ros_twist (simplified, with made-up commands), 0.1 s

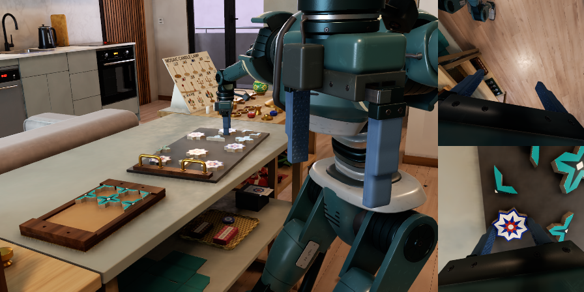R -51 -799 27, -1 0 -100, 47 88 0, 67. L 358 472 339, 0 0 -100, 0 100 0, 110. Base. Camera 589 792 479, -34 -89 -29, -93 36 -3

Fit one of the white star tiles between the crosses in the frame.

right_twist: {linear: {x: 0.000, y: 0.000, z: 0.040}, angular: {x: 0.00, y: 0.00, z: 0.00}}
right_gripper: {position: 0.061}
left_twist: {linear: {x: 0.000, y: 0.000, z: 0.000}, angular: {x: 0.00, y: 0.00, z: 0.00}}
left_gripper: {position: 0.110}
cmd_vel: {linear: {x: 0.000, y: 0.000}, angular: {z: 0.00}}
